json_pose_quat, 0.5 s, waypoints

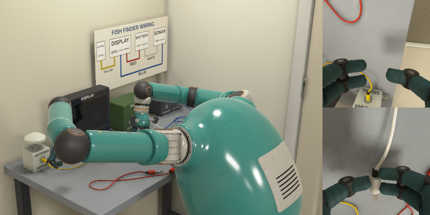R 406 -4 41, -13 25 -96, -96 20 18, 9, tips 0 -15 129, 12 11 130, -12 11 131. L 448 330 99, 19 -18 -96, 2 98 -18, 25, tips 0 21 130, 12 -21 131, -12 -20 130. Base. Camera -749 1293 869, 59 -73 -35, -78 -63 1
{"right": {"position": [0.406, -0.004, 0.041], "rotation": [0.030, -0.615, 0.775, 0.141], "gripper": 0.009, "thumb": [0.000, -0.015, 0.129], "index": [0.012, 0.011, 0.130], "middle": [-0.012, 0.011, 0.131]}, "left": {"position": [0.448, 0.330, 0.099], "rotation": [0.098, 0.003, 0.991, -0.091], "gripper": 0.025, "thumb": [0.000, 0.021, 0.130], "index": [0.012, -0.021, 0.131], "middle": [-0.012, -0.020, 0.130]}, "base": [0.000, 0.000, 0.000]}

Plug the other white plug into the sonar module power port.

{"right": {"position": [0.435, -0.111, 0.045], "rotation": [0.057, -0.487, 0.862, 0.124], "gripper": 0.000, "thumb": [0.000, 0.000, 0.120], "index": [0.012, 0.000, 0.124], "middle": [-0.012, -0.002, 0.124]}, "left": {"position": [0.448, 0.330, 0.098], "thumb": [0.000, 0.022, 0.130], "index": [0.012, -0.021, 0.130], "middle": [-0.012, -0.022, 0.130]}}
